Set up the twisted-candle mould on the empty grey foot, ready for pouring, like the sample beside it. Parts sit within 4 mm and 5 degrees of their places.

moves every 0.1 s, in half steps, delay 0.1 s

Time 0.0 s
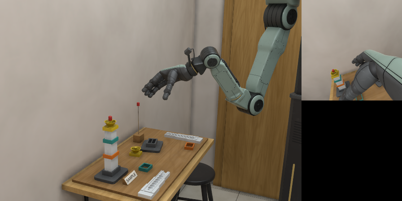C515 R509584585442569457443502582115t519487648i527625649m505626650r484626645e617603621

hold
Rm500498500
Ri497500500m500477498r500488501
Ri495500500m501448482r500451492
Ri493500499m502435455r502430465
Rm502453450r503440438
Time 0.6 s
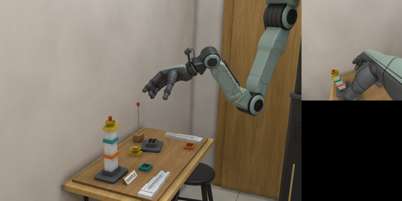C515 R509584585442569457443502582099t519487648i524624649m506586640r483593643e617603621

Rm502479464r504471444
Rm501495485r501494469
Rm501498492
Ri500501500m500500494r500500498
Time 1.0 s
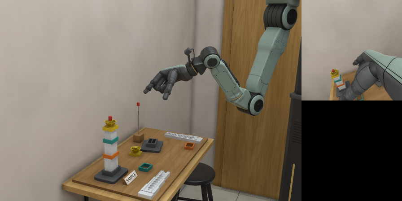C515 R509584585442569457443502582081t520487647i520621650m508552595r487548581e617603621

R501504508504498503500t500503501i500497500
R503510521508496503500t500507501i500494500
R503520539517488509500t500510501i500491500
R506530562530480515500t500511500i500490500
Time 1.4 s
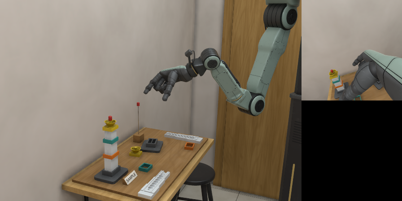C515 R509585588441570459440497580073t520492649i520616650m508553590r487548580e619604623

R507538576538474517500t500510500i500490500
R509540581544470518500t500510500i500489500
R509542579546470518500t500511500i500489500
R509540577544470516500t500512500i500489500
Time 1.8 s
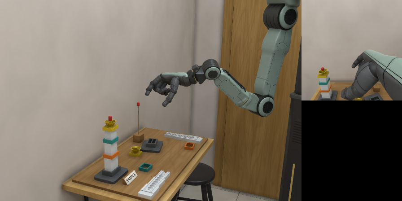C515 R510594605440574468427467560053t520505649i520602650m508553590r487548580e634609635

R507536568540470513500t500511500i500490500
R506532560537474510500t500510500i500495500
R507530554533476508500t499500500
R506526550529478507500t500509499i500488498m500500498r500500498
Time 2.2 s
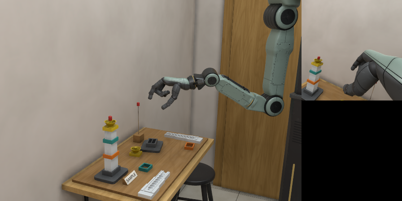C515 R512603622440577479421445527035t520518649i520592650m508553590r487548580e649610641

R506524548528480505500t500499500i499499500m501500500r500500499
R506526546528480505500t500504500m500500501
R507526544526480502500m500500501r500500501
R509524544526480502500
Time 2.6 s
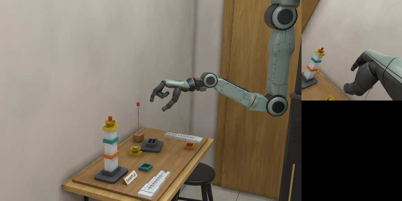C515 R513608631440578485420440505032t519520649i519590650m508552590r487548579e653610641

R511526544528480503500
R515528545528480501500
R518530548528478501500
R522534550531476499500
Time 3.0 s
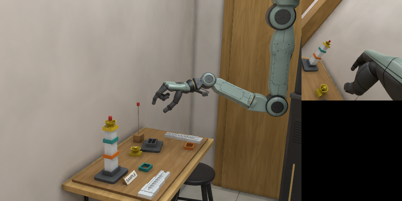C515 R516613641441580492422440480031t519522649i519591650m508552590r487548580e654610640

R529540556533474499500
R534544563537474498500
R539550568539472495500
R545554571542470493500
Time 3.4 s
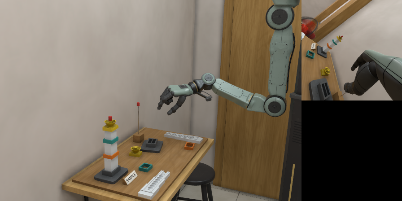C515 R523623655442581501429449451031t519522649i519591650m508552590r487548580e653610639

R546560573542468491500
R546562575543468487500
R544566574541468485500
R536570575540468482500
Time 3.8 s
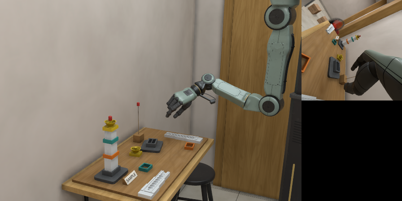C515 R534636671445582513442474423031t519522649i519591650m508552590r487548580e649610641

R523572567535472484500
R502570549527478486500
R487560530518486489500
R483540515
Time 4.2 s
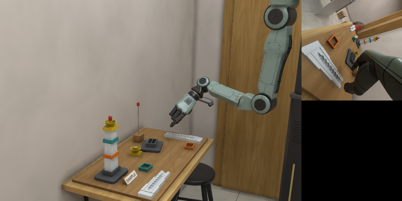C515 R537651685449583521458497409031t519522649i519591650m508552590r487548580e642610646

R491522507
R498508502
R500502500
R500500500
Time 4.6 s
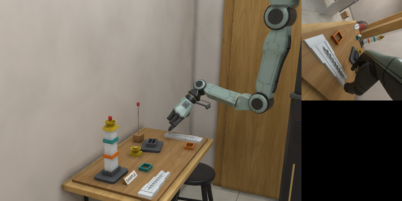C515 R535656686450584523459500409031t519522649i519591650m508552590r487548580e639610649

hold
hold
R489528504
R479554507500502500500t500502500i500498500
R481552507t500506500i500494500
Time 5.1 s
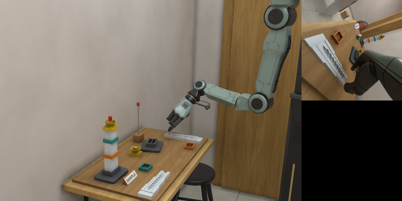C515 R534658686450584523458500409031t519522649i519591650m508552590r487548580e638609649

R485534506t500509500i501491500
R493516503t500511500i501489500
R500504500t500502499i500497499
Rt501504499i501494499m500500498r500500498
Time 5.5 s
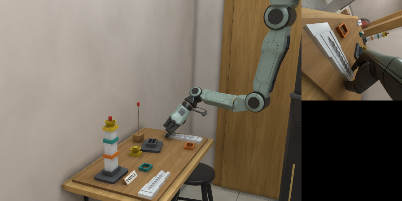C515 R531666688451584523458500409021t519528649i520584650m508552589r487548580e635609651

Rt501508497i501490497m500499496r500500496
Rt501510498
Rt501512498i501489498m500500496r500500496
Rm500500496r500500497
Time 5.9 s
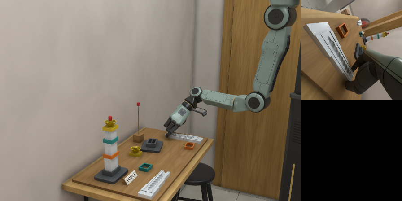C515 R531666688451584523458500409019t519529648i520582650m508552586r487548576e636609651

Rt501511498m500500496r500500497
Rt501510498m500500496r500501497
hold
Rm500500496r500501497
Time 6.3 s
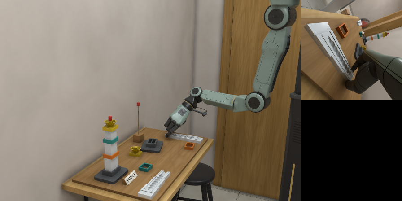C515 R531666688451584523458500409018t520530648i520582650m508552581r487549573e636609651

hold
R500498500i501491498m500501497r500501497
R500486500t501508498i501492498
R502470500500500498500t501507499i501493499m500502499r500501498
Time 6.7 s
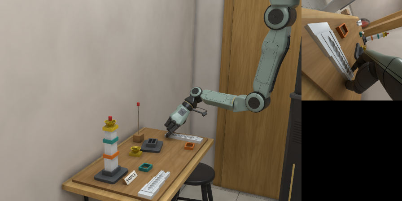C515 R531666688451584523458500409018t520530648i520582650m508552577r487550569e636609651

R504442499498500498500t500506499i501494499m500501499r499502499
R505416497498500498500
R507400495497500495500t500506499r500501500
R509394495497500493500i501495499
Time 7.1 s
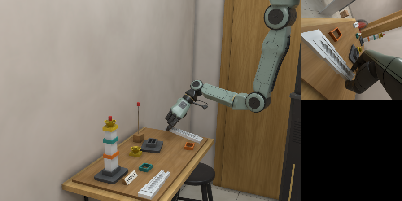C515 R532654687452584523458500409019t520530648i520582650m508554576r486552567e636609651

R511390496497500491500t500506499m500500501
R513392494495500491500r500499501
R513406494495500493500t500505499
R513424496497500493500
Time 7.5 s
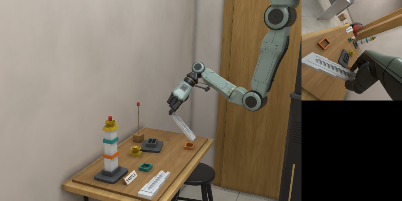C515 R535631686456587521458500409020t520529648i520582650m508554577r486552568e632608654

R509448495
R505468497
R502484498
hold
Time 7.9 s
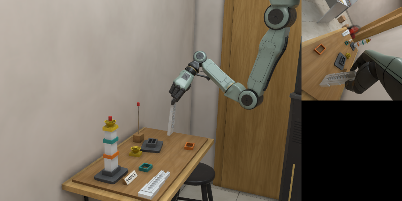C515 R537618685459589520457500410021t520529649i520583650m508554577r486551568e628607657

hold
hold
R489496492500498498500t501513497i501488497m500499502r500500502
R473490479501498496500t502522495i503479494
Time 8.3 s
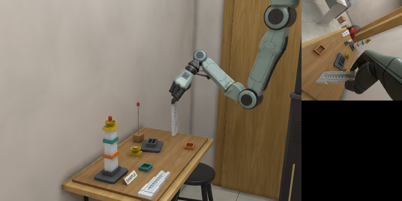C515 R537618685459589520458500409021t520528649i520583650m508554577r486551568e628607657

R449482463501496492500t502528492i504473491m500500501r500500501
R430474447502494490500m500501499r500500498
R416470435502494488500t502528492i504473492m500501498
R410470430502492486500
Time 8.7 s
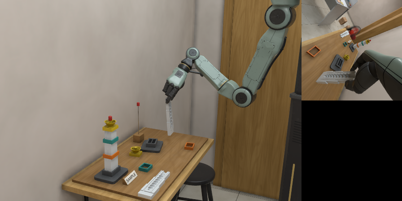C515 R527614677463591519460504408019t520529648i520582650m508553578r486551570e618604659

R409468428503490484500r500501499
R409468428500490486500
R409472428498488486500
R412480430499486484500
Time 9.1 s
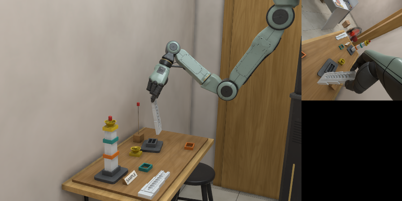C515 R507608661473594519467510406019t520530649i520582650m508554577r486552568e597595658

R432502446498484486500
R456522462498482487500
R479530482499488494500
R494526497
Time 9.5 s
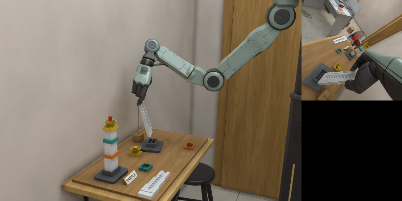C515 R491609648484597516482513402019t520530649i520582650m508554577r486552568e579582654

R504516503
R504504503
hold
hold
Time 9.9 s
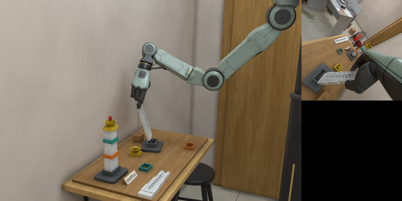C515 R491612648483597515482512402019t520530649i520582650m508554577r486552568e580583654

hold
hold
hold
R498496502497502491500
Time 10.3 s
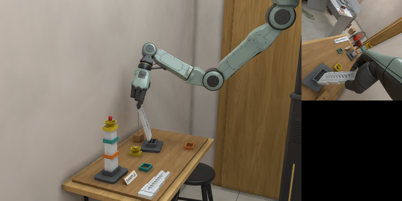C515 R491612648483597515482512402019t520530649i520582650m508554577r486552568e580583655

R496494501494506485500
R496502497498504489500
R501512494
R499514496502500498500
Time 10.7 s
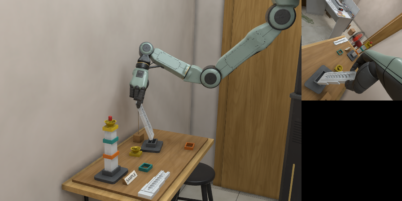C515 R491612648490599514480512403019t520530649i520582650m508554577r486552568e577580655

R492508499
R484506499
R480508499
R487504492497500504500
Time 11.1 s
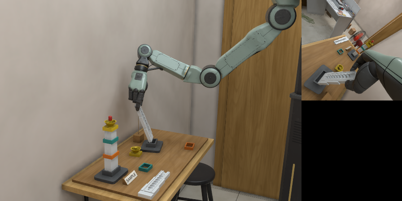C515 R489615647491599515481513403019t520530649i520582650m508554577r486552568e576579655

R500498488495500505500
R510498504491500507500
R512498526485500508500
R512500537481500507500
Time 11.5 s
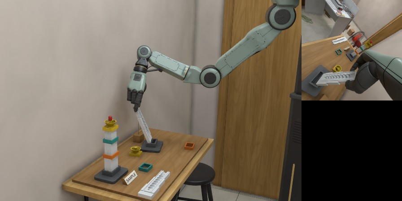C515 R488616646488599511480509402019t518530648i520582650m508554577r486552568e577580655

R512502537481500507500
R513500518493500507500
R516496499505500509500
R530494491507500517500
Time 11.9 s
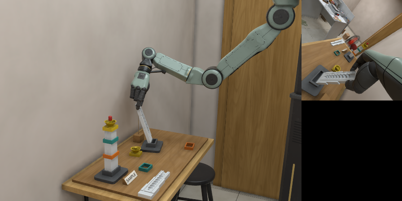C515 R491616653483598500480497402019t519530648i520582650m508554577r486552568e581583660

R542496493506500525500
R552502493507500532500
R560508492506500536500
R552510491505500529500t503526493i504474492m500500499
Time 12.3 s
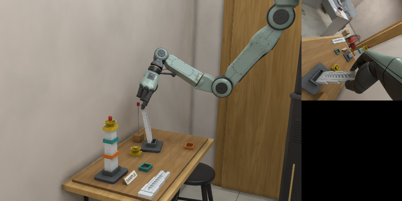C515 R498615651465593505481498402019t519530648i520582650m508554577r486552568e595594657

R530512493503500517500
R513514496503500507500t502524493i504476492
R506514499501498504500i504476493
R508512499t502523494i504477493
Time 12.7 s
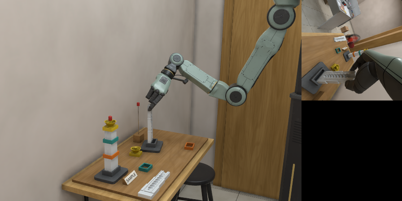C515 R506617650451587508481498402019t520530649i520582650m508554576r486552568e609602653

R508506499t503525493i504476493
R506504499
hold
hold
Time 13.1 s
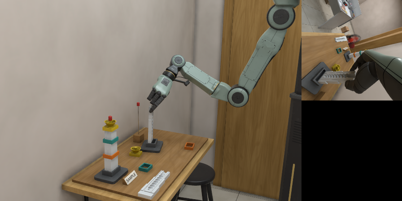C515 R507619649450586508481498402019t520530649i520582650m508554576r486552568e612603653

Rt502519495i503482495
R500502500t501506499i501494499
Rt500499500i500501500
R502500500
R506490499t500499500
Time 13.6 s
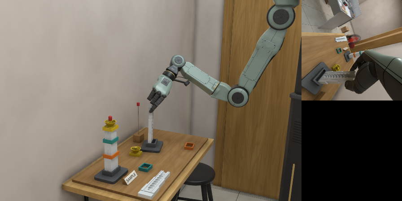C515 R507619649450586508481498402022t520528649i520584650m508554576r486552568e612603653

R513476498i500501500
R519466497t500497500i500502500
R523464496t500494500i499506500m500499504r500498503
R519470497t500493500i499506500m500499507r500497507
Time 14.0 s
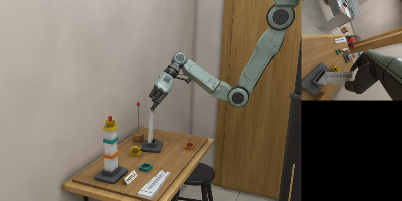C515 R510614649450586508481498402024t520527649i520586650m508554576r486552568e612603653

R511480498t500496500m500501508r500497508
R504490499m500500507r500498507
Rm500500506r500500505
Rm500499505r500500504
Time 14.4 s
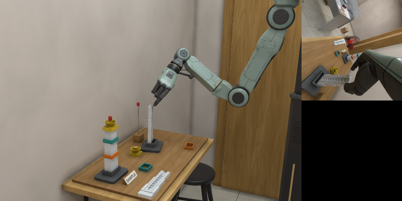C515 R512610648450586508481498402032t519521649i519591650m508554584r486548576e612603653

hold
R500502500500502500500t500501500i500499500
R502508490496506501500
R504514476487510502500
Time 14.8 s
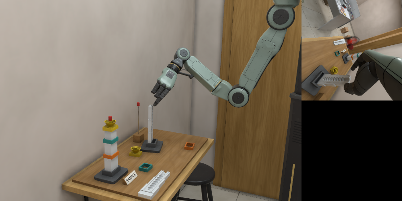C515 R512610648450586508481498402032t519521649i519591650m508553589r486548580e612603653

R507524457475520504500
R510536441463532504500
R511542433455538501500
R511542433452542498500
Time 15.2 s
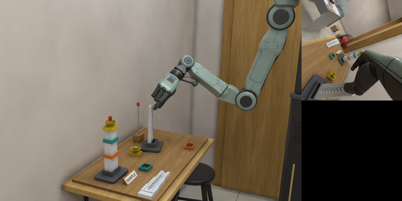C515 R514615639449586500466481408031t519522649i519591650m508553589r486548580e623607648

R511542433450542496500
R511542435448542493500
R511542437449544487500
R510540439454542484500
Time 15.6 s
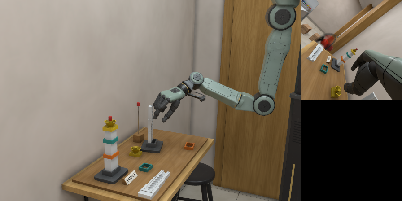C515 R516624624451586484439453436031t519522649i519591650m508553589r486548580e641610642

R508534442458536483500
R506530450464532484500
R507528457470530483500
R509526461472526483500
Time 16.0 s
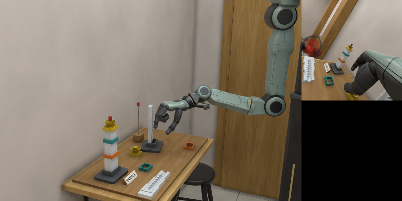C515 R518632611456585470419449473031t519522649i519591650m508553589r486548580e651610641

R508524463474524483500
R508524465477524482500
R508522465479522480500
R508524463479522478500
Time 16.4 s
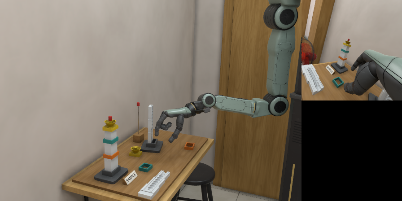C515 R520638602461584462409458499031t519522649i519591650m508553589r486548580e653610642

R510526463479524478500
R510528463479524478500
R509532461480526474500
R509538459480528472500
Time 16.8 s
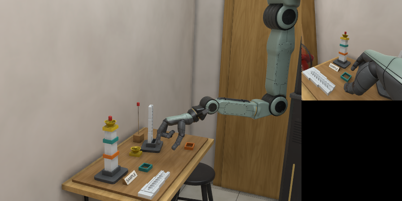C515 R522644594468583455406475521031t519522649i519591650m508553589r486548580e652610642

R503544456482524475500
R498550455486520477500
R494546464491512484500
R494532477
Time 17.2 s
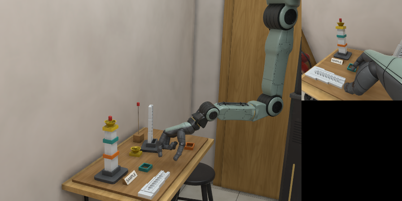C515 R523653584475582449409497541031t519522649i519591650m508553589r486548580e645610640

R496518489
R498506498500500500500
hold
hold
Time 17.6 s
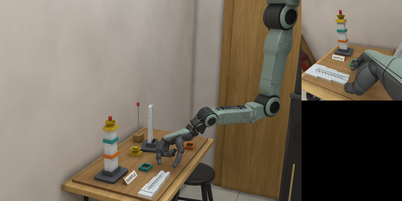C515 R522658581476582448409500542031t519522649i519591650m508553589r486548580e643610638

hold
R491520480
R484540465t500502500i500497500
R484538465t500505500i500494500
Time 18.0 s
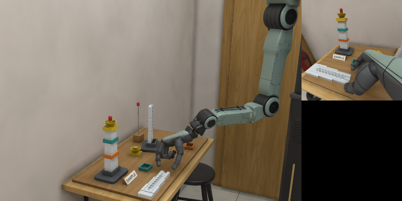C515 R521661578476582448409500542031t519522649i519591650m508553589r486548580e641610638

R488526476t500508500i501491500
R494512487t500510500i501494500
R500504498t500509500i501494500
Rt500501499i500496499
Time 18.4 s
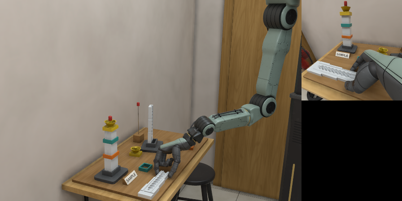C515 R519666573476582448409500542021t520529649i520584651m508553589r486548580e636609635

Rt500503499i501490498m500500498r500500498
Ri501491498m500500496r500500496
Rt500505499i501493499
Rt500506499m500500496r500500496
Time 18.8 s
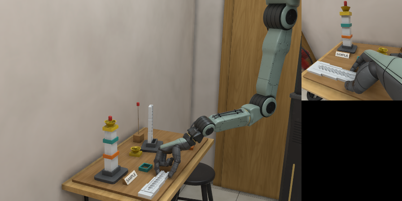C515 R519666573476582448409500542020t520528649i520582650m508553586r486548577e636609635

Ri500495499m500500496r500500497
Rm500500496r500500497
Rm500500497r500501497
hold
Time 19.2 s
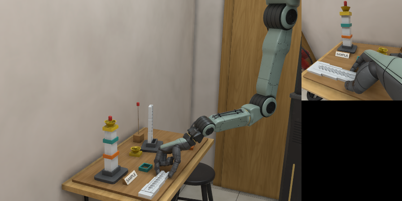C515 R519666573476582448409500542020t520528649i520582650m508553581r486549573e636609635

hold
R500486500t500505499r500501500
R500470498498500502500t500504499i500496499
R499442496496502501500m500500501r500500501
R497418493496502501500
